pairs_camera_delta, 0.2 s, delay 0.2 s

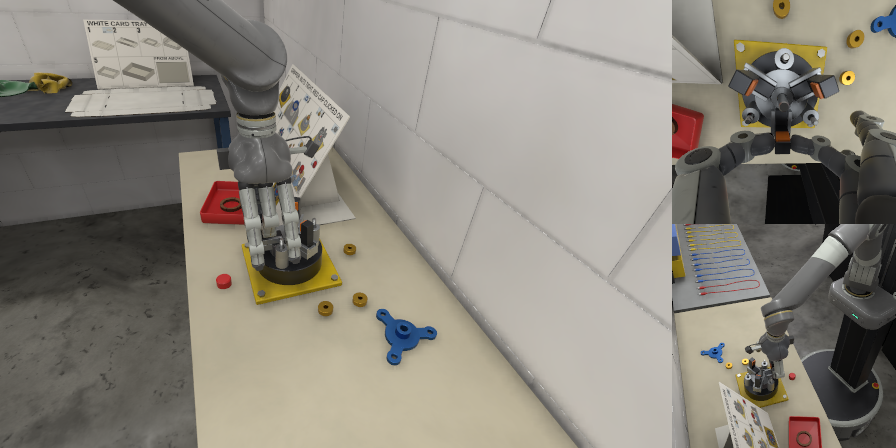R -131 2 663, -4 84 54, 35 52 -78, 16, tips 0 -23 158, 30 95 176, 0 17 160, -30 94 176. Camera 523, 7 -80 -60

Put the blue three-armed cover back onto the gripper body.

position x=+0 y=+0 z=+0 grip=+15 thumb thumb_x=+0 thumb_y=-5 thumb_z=+0 index index_x=+0 index_y=+23 index_z=-15 middle middle_x=+0 middle_y=+9 middle_z=+0 ring ring_x=+0 ring_y=+19 ring_z=-10
